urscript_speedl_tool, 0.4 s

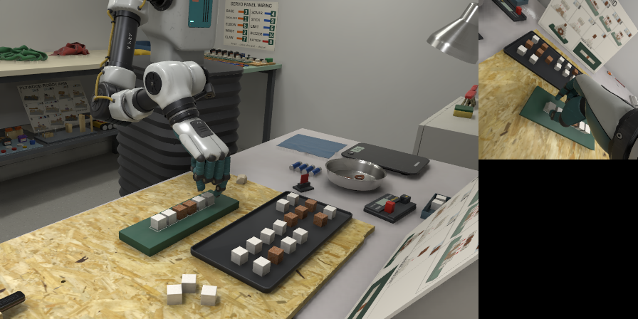R -39 333 725, 0 100 0, 79 0 -61, 14, tips 15 26 124, 16 66 126, 6 45 67, -10 42 59, -22 40 54. Base. Camera 399, 2 35 94, 100 -6 0

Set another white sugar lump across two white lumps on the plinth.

speedl(in_tool([-0.102, 0.162, -0.044, 0.01, 0.00, 0.09]), a=5)
rq_move(216)
set_thumb([0.000, 0.000, 0.000])
set_index([0.000, 0.004, 0.000])
set_middle([0.000, -0.001, 0.011])
set_ring([0.000, -0.006, 0.009])
set_little([0.001, -0.003, 0.008])
set_base([0.000, 0.000, 0.000])
